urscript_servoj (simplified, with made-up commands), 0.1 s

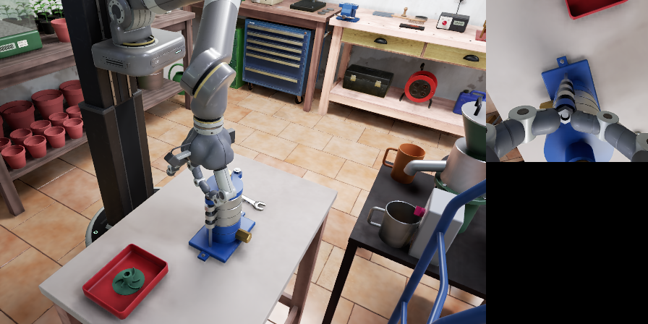R joints 8 66 -57 74 32 81 113, 583 -418 186, 0 0 -100, -91 42 0, 9, tips 0 -19 157, 30 119 162, 0 14 159, -30 121 161. Torso joints 880. Camera 890 -948 713, -32 75 -58, 90 42 5
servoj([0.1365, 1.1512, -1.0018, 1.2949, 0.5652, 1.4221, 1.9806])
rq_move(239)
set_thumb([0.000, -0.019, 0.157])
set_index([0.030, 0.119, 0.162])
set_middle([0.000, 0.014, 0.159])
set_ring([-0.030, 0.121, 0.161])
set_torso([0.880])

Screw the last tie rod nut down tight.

servoj([0.1020, 1.2096, -1.0987, 1.2924, 0.6386, 1.4895, 2.3754])
rq_move(255)
set_thumb([0.000, -0.017, 0.156])
set_index([0.030, 0.116, 0.164])
set_middle([0.000, 0.010, 0.158])
set_ring([-0.030, 0.120, 0.161])
